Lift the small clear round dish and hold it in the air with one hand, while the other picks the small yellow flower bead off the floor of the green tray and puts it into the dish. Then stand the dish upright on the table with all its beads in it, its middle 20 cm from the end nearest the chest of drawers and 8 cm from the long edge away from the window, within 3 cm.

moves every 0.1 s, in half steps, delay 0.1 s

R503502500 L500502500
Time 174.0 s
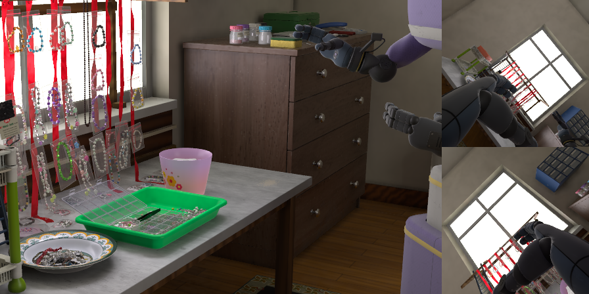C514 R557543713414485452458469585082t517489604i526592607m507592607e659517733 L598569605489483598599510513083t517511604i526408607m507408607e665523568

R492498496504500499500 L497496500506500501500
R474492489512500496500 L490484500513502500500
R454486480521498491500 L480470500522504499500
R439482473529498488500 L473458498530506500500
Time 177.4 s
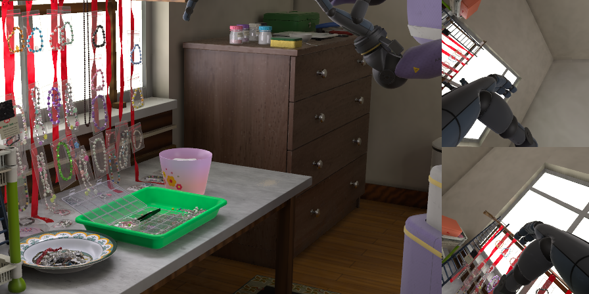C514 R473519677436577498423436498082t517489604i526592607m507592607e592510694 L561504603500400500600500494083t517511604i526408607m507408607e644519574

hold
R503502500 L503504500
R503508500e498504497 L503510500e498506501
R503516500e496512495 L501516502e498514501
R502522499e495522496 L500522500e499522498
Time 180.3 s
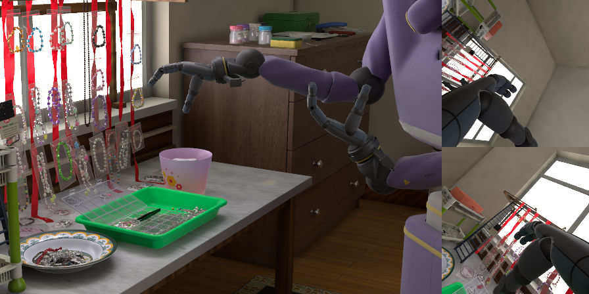C514 R473574677436577498423436498082t517489604i526592607m507592607e591569693 L560559603499400500600499494083t517511604i526408607m507408607e643574570

R502542499e494548499 L503544500e495544494
R502542499e494548499 L502544499e497544492
R503542500e494548499 L502540499e497544492
R503542500e494546499 L501542502e497544492
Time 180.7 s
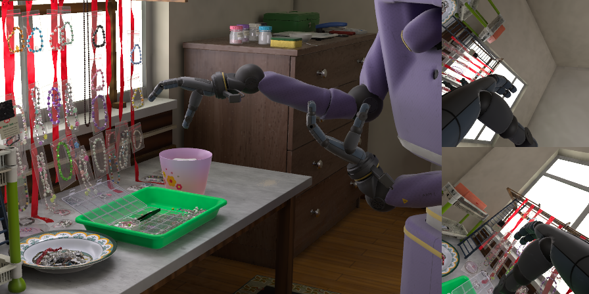C514 R473583677436577498423436498082t517489604i526592607m507592607e591580693 L560568603499400500600499494083t517511604i526408607m507408607e642584569

R503542500e493546498 L503542500e497544492
R500542500e493546498 L502542499e497544492
R500544500e493546498 L502544499e495544494
R503542500e494546499 L501544502e495544494
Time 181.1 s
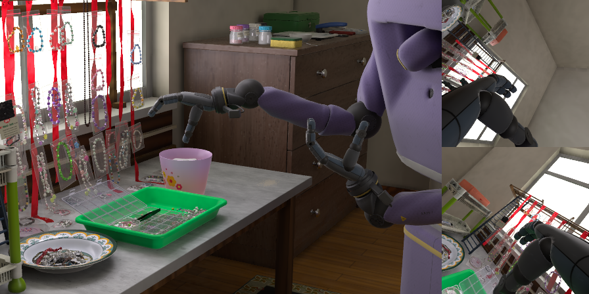C514 R473592677436577498423436498082t517489604i526592607m507592607e590591692 L560577603499400500600499494083t517511604i526408607m507408607e642594567

R503542500e494548499 L501542502e495544494
R503540500e493548498 L502540499e496544491
R500540500e493548498 L502542499e496544491
R502540499e493548498 L501544502e494544492
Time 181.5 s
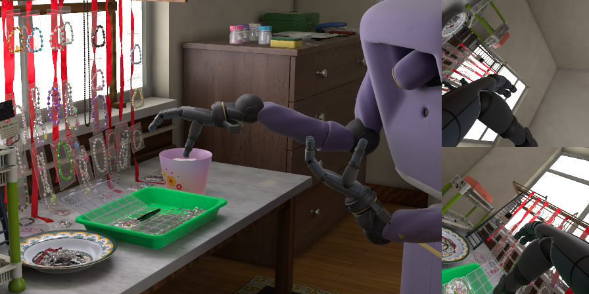C514 R473601677436577499423436498082t517489604i526592607m507592607e590601692 L560585603499400499600499494083t517511604i526408607m507408607e641603566

R502542499e493548498 L501544502e494544492
R503542500e494548499 L503542500e496544491
R501542502e494546499 L503542500e497544492
R501540502e493546498 L503542500e494542492
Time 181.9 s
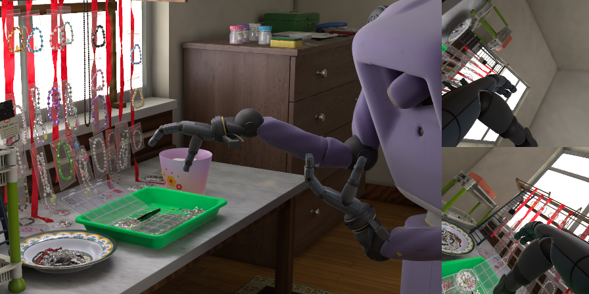C514 R473609677436577499423436498082t517489604i526592607m507592607e590612692 L561593603499400500600499494083t517511604i526408607m507408607e640613564

R503536500e493544498 L501540502e494542492
R502530499e492544499 L501534502e496542491
R502524499e490540497 L502526499e497538490
R501518502e493528498 L502520499498500501500e496528491
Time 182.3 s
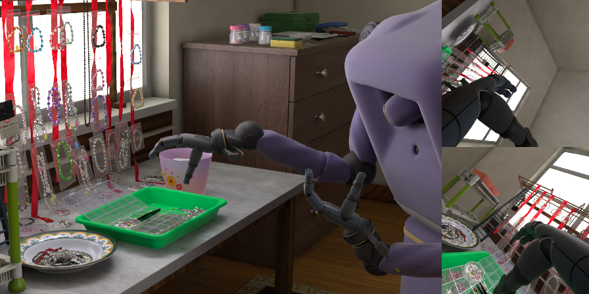C514 R473617677436577499423436498082t517489604i526592607m507592607e589622692 L561602603499400499600499494083t517511604i526408607m507408607e639622563

R501510502e496516498 L503514500e494514495
Re496506498 Le496506498
hold
hold
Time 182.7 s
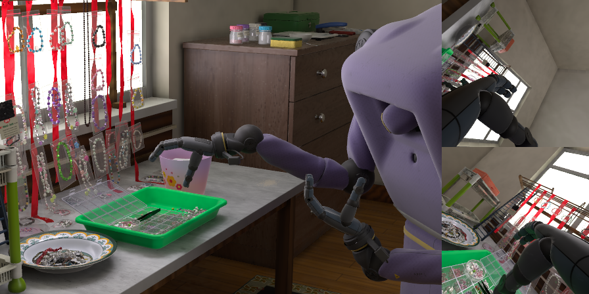C514 R473619677436577499423436498082t517489604i526592607m507592607e588626692 L561604603500400500600500494083t517511604i526408607m507408607e639626561

hold
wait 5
R492506496500500493500e478496511
R480514493499498483500e455492524
R467520493501498472500e431486535
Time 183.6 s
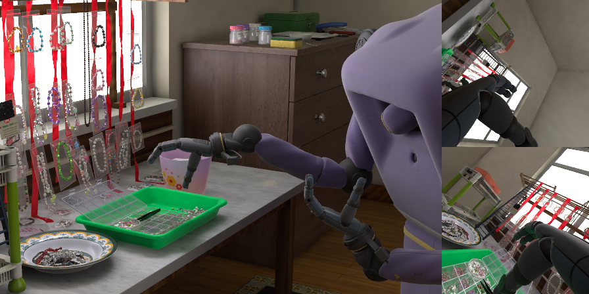C514 R473619677438578498422438498082t517489604i526592607m507592607e587626693 L561604603500400500600500494083t517511604i526408607m507408607e639626561

R460526490501500464500e415476540
R456526491501500462500e406466539
R456528491501500462500e405460530
R456528491502500460500e410456508
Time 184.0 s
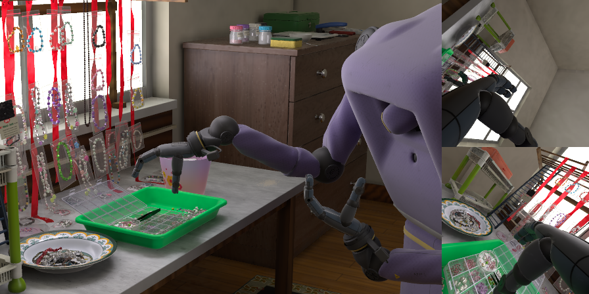C514 R463625675462592498408462498082t517489604i526592607m507592607e571621700 L561604603500400500600500494083t517511604i526408607m507408607e639626561

R457526493502500463500
R458522492502500466500
R466524491501498469500
R473518491501498474500
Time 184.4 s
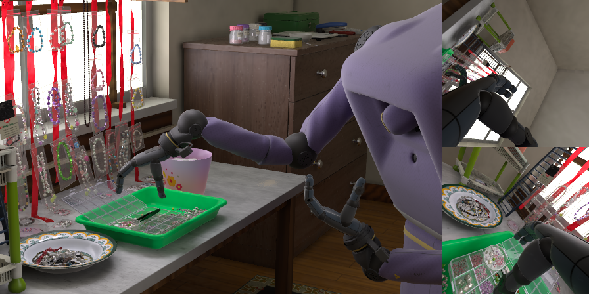C514 R456630674485599500401485498082t517489604i526592607m507592607e554612699 L561604603500400500600500494083t517511604i526408607m507408607e639626561

R479512496499500483500e457460490
R489506498500500490500e474474499
hold
R502502499500500500500
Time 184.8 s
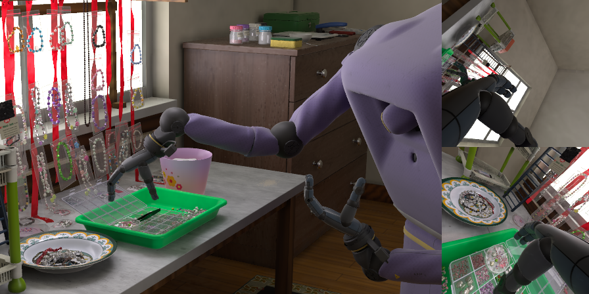C514 R451633672500600500400500497082t517489604i526592607m507592607e545604697 L561604603500400500600500494083t517511604i526408607m507408607e639626561

hold
R502502499i500499500m500499500
R498510497t500508502i500494501m500497501
R491520494500500503500t500503501i500497500m500497500
R487530493t500510503i500492501m500496501
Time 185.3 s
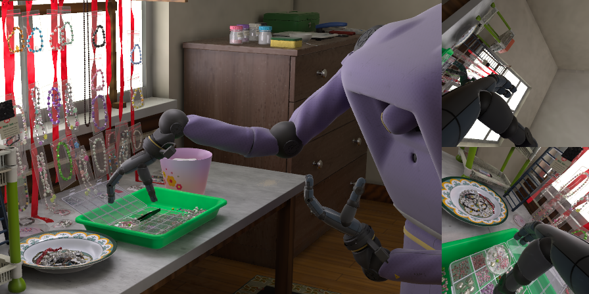C514 R450635672500600500400500497082t517492605i526590607m507590607e545604697 L561604603500400500600500494083t517511604i526408607m507408607e639626561

R484538492t500499500i500500499m500500499e485486494
R487544493500502503500e484484499
R492544499e489488498
R497536500
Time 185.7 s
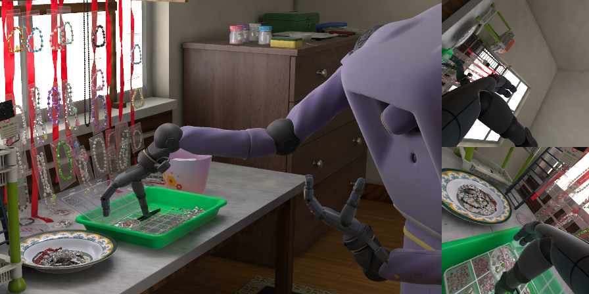C514 R447643670498600500400498498079t517494606i526588606m507588606e543602696 L561604603500400500600500494083t517511604i526408607m507408607e639626561

R500526497
R502512499
hold
hold
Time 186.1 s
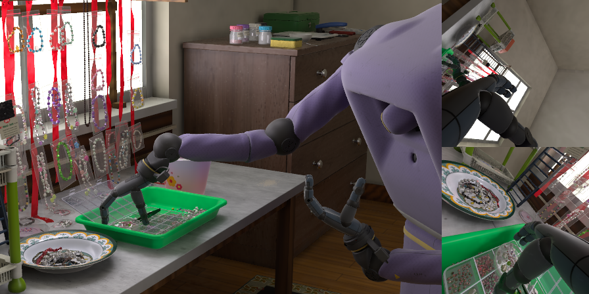C514 R447648670498600499400498498080t517493605i526589606m507589606e543602695 L561604603500400500600500494083t517511604i526408607m507408607e639626561

R503500500
hold
R503502500
R502504499
R502506499
R502504499
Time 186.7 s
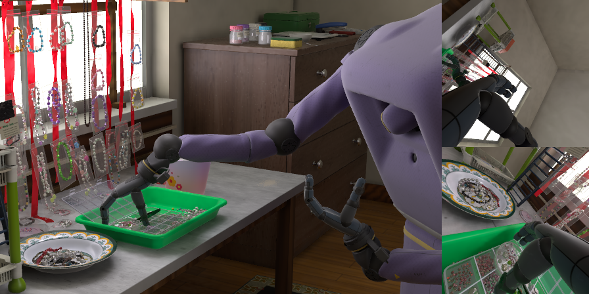C514 R447648670498600499400498498080t517493605i526589606m507589606e543602695 L561604603500400500600500494083t517511604i526408607m507408607e639626561

R501504502
R501504502
R503504500
R503506500
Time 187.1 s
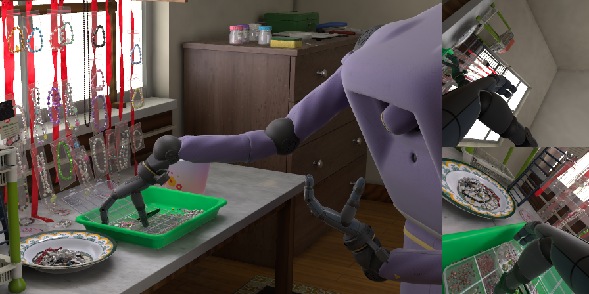C514 R447649670497600499400497498080t517493605i526589606m507589606e543602695 L561604603500400500600500494083t517511604i526408607m507408607e639626561

R503508500m500500501
R503500500500500500500
hold
Rm500499501
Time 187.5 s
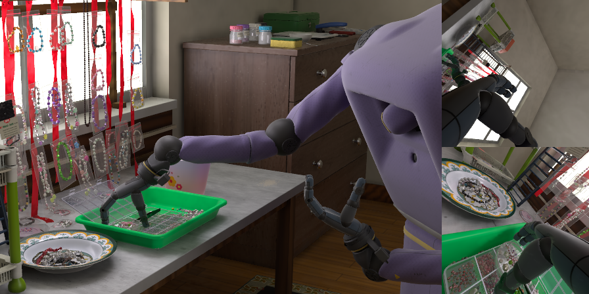C514 R447649670497600500400497498080t517493605i526589606m507589606e543602695 L561604603500400500600500494083t517511604i526408607m507408607e639626561

hold
hold
hold
hold
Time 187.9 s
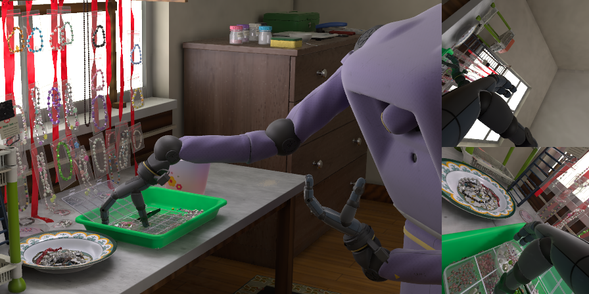C514 R447649670497600499400497498080t517492605i526589606m507589607e543602695 L561604603500400500600500494083t517511604i526408607m507408607e639626561

hold
hold
Rt500504500i500495500m500495500
R503500500502500499500t500505500
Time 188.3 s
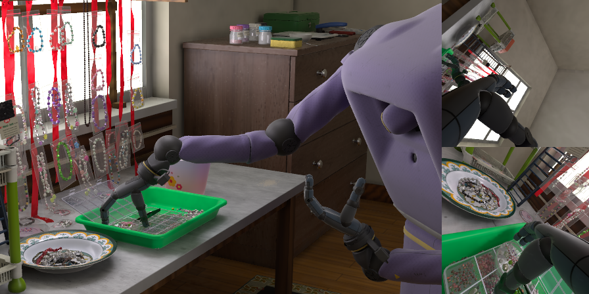C514 R447649670497600500400497498080t517493605i526589607m507589607e543602695 L561604603500400500600500494083t517511604i526408607m507408607e639626561

Rt500505500i500495500m500495500
R502500499t500505500i500495500m500495500
Rt500505500i500495500m500495500
Rt500506500i500495500m500495500
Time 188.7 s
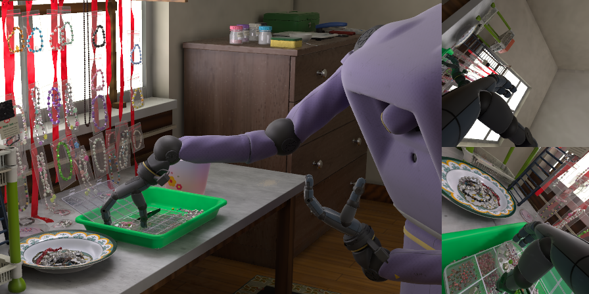C514 R447649670498600500400498498067t517499606i526582607m507582607e543602695 L561604603500400500600500494083t517511604i526408607m507408607e639626561

Rt500505500i500495500m500495500
Rt500501500i500495500m500499500
Rt500504500i500498500m500499500
Rt500508501i500496500m500498500
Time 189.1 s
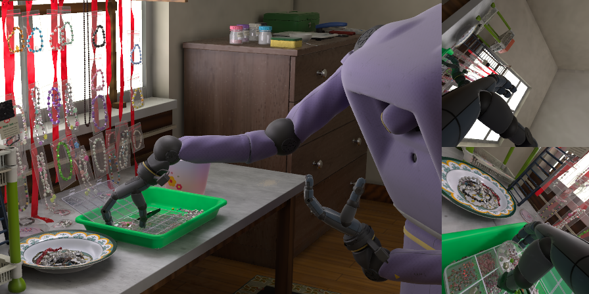C514 R447649670498600500400498498062t517501605i526579607m507579607e543602695 L561604603500400500600500494083t517511604i526408607m507408607e639626561

Rt500513501i500493500m500497500
hold
Rt500511500m500496500
Ri500492500
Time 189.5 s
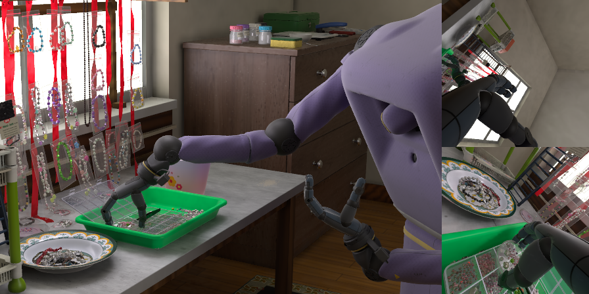C514 R447649670498600500400498498060t517503606i526579607m507579607e543602695 L561604603500400500600500494083t517511604i526408607m507408607e639626561

hold
hold
hold
hold
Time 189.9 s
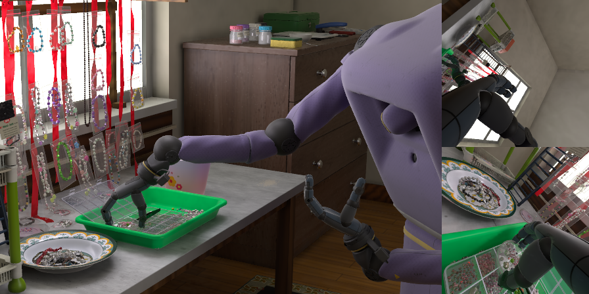C514 R447649670498600500400498498060t517503606i526579607m507579607e543602695 L561604603500400500600500494083t517511604i526408607m507408607e639626561

R501498502
hold
hold
hold
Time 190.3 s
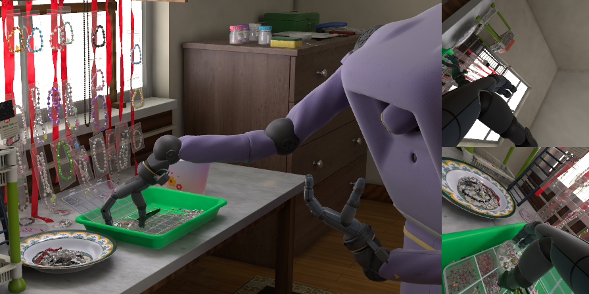C514 R447649670498600500400498498060t517503606i526579607m507579607e543602695 L561604603500400500600500494083t517511604i526408607m507408607e639626561

hold
hold
hold
hold
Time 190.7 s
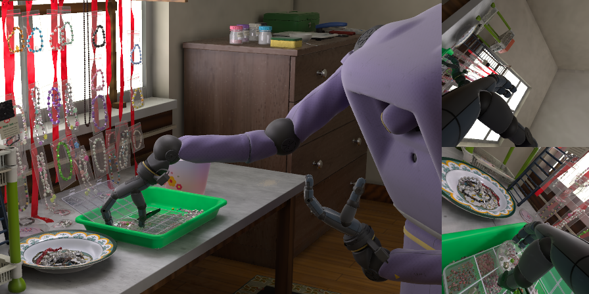C514 R447649670498600500400498498060t517503606i526579607m507579607e543602695 L561604603500400500600500494083t517511604i526408607m507408607e639626561

hold
hold
hold
hold
